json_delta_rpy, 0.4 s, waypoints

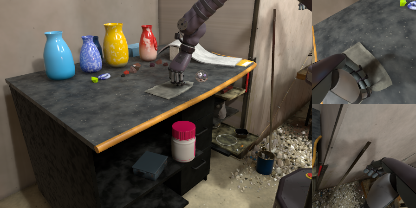R 559 73 1078, 0 0 -100, 100 0 0, 114, tips 15 -24 137, 21 109 141, 4 109 141, -13 110 136, -28 111 118. L 228 766 803, 38 -10 -92, 61 -72 33, 0, tips 15 -33 140, 21 -47 142, 4 -46 140, -13 -43 136, -28 -45 121. Camera -882 823 1182, 91 4 -41, 3 -100 -3

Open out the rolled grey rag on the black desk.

{"right": {"position": {"x": -0.2, "y": -0.1, "z": 0.1}, "rotation": {"roll": 0.1, "pitch": -0.1, "yaw": 0.0}}, "left": {"position": {"x": -0.6, "y": 0.5, "z": -0.3}, "grip": 0.21, "thumb": {"thumb_x": -0.2, "thumb_y": 11.7, "thumb_z": -0.5}, "index": {"index_x": 0.0, "index_y": -14.3, "index_z": -1.8}, "middle": {"middle_x": 0.0, "middle_y": -14.9, "middle_z": 1.0}, "ring": {"ring_x": 0.0, "ring_y": -18.6, "ring_z": -0.1}, "little": {"little_x": 0.0, "little_y": -16.6, "little_z": 0.0}}}
